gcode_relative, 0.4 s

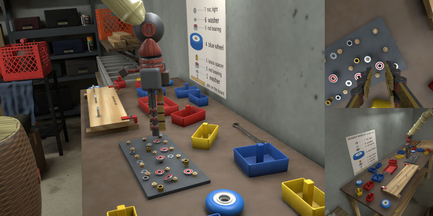R 551 -192 62, 0 1 -100, 50 87 0, 27. Base. Camera 274 -959 387, 35 88 -31, 92 -39 -7

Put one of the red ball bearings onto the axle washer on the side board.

G91 G1 X0.3 Y0.3 Z-6.8 A0.1 B0.1 C-0.5 S26.8
